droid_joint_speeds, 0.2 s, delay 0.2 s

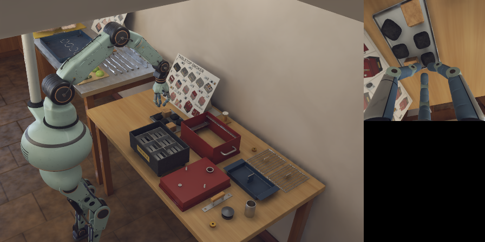R joints -2 49 86 -1 41 -129, 563 17 122, -1 -1 -100, -66 75 0, 16, tips 0 -16 146, 14 8 147, -14 8 146. Torso joints 311. Base. Camera -436 -1523 1301, 49 65 -58, 81 -59 2

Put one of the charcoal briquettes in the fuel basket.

[0.00, 0.03, -0.01, 0.00, -0.02, 0.00, 0.88, 0.000, 0.000, 0.000, 0.000, 0.000, 0.000, 0.000, 0.000, 0.000, 0.000, 0.000, 0.000, 0.00]
